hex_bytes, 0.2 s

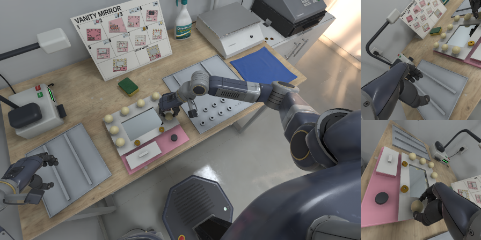R -30 671 354, -1 100 0, -100 -1 -4, 17, tips 16 23 124, 16 67 126, 7 45 63, -10 43 56, -22 42 51. L -393 568 79, 0 100 0, 17 0 -99, 52, tips 15 -14 124, 20 -79 125, 4 -81 126, -13 -81 122, -28 -82 109. Base. Camera 1611, 3 90 44, 100 -3 0

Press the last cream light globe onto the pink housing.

8067FA84F800800800FA78008008008008008008008008008008008008008008008028057FE800800800772800800800800800800800800800800800800800800800800800800
